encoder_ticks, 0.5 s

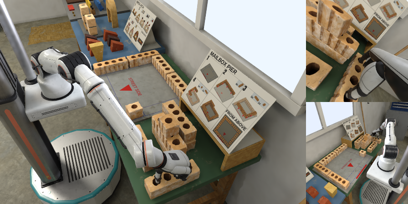R joints 69 62 57 25 64 -111, 440 -644 68, -1 -1 -100, 100 1 -1, 81, tips 21 -3 177, 21 135 178, 9 64 89, -15 61 79, -31 59 72. Torso joints 498. Base. Camera 167 -1084 961, 29 68 -67, 92 -40 -1
2838,2758,2694,2336,2782,782,81,21,-3,177,21,135,178,9,64,89,-15,61,79,-31,59,72,498,0,0,2048

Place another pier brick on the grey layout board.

2839,2725,2700,2318,2808,792,66,22,25,178,23,107,179,9,64,90,-14,61,79,-31,59,72,499,0,0,2048
